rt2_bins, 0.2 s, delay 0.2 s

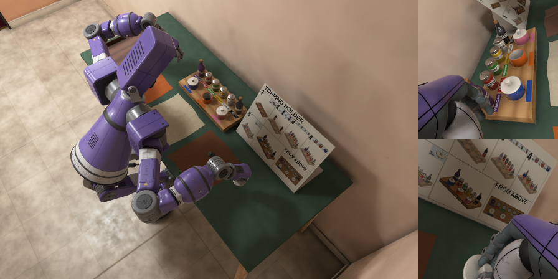R 300 -502 104, 0 -1 -100, 95 -32 1, 6, tips 15 36 125, 24 57 125, 6 56 126, -10 43 56. L 453 239 148, 0 0 -100, -61 80 0, 52, tips 15 -13 124, 24 -80 125, 6 -80 126, -10 -40 66. Base. Camera -140 -892 1367, 31 42 -85, 80 -60 -1

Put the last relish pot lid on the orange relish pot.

0 144 153 131 127 128 146 255 128 128 128 128 128 128 128 128 128 128 128 128 128 128 128 128 128 128 116 128 128 128 128 128 128 128 128 128 128 128 128 128 128 128
